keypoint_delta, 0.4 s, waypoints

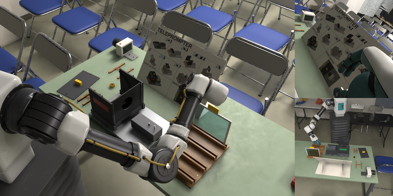R 183 836 888, -18 94 28, 8 -27 96, 30, tips 15 25 124, 23 70 125, 6 70 125, -10 40 66, -22 39 60. Base. Camera 1067, 0 69 72, 100 0 0

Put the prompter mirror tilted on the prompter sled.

R593507456426467530462481512t499500500i500499499r500500500l500500500 B500500500
